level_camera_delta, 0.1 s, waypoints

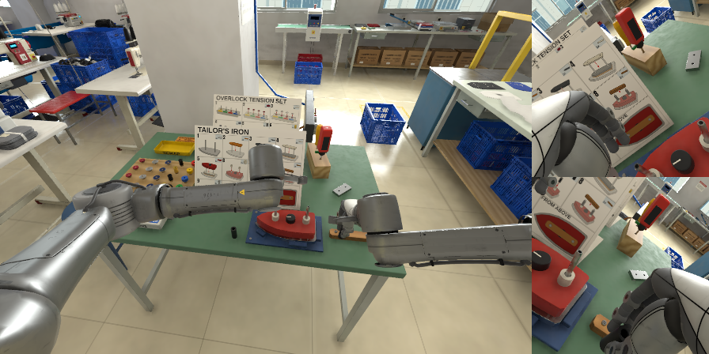R 230 575 431, 0 100 0, 13 0 99, 9, tips 16 36 134, 25 61 135, 7 62 135, -11 47 60. L 30 519 520, 0 100 0, -14 -1 -99, 37, tips 14 -24 134, 26 -77 135, 7 -77 135, -11 -43 71. Base. Head 8 40. Camera 688, 0 65 76, 100 0 0

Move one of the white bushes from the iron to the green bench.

R512521490501500501491t500515495i498494498m500490496r500499501 L503501501501501499501t500500500m500500500r500500500 B499500500 E499500
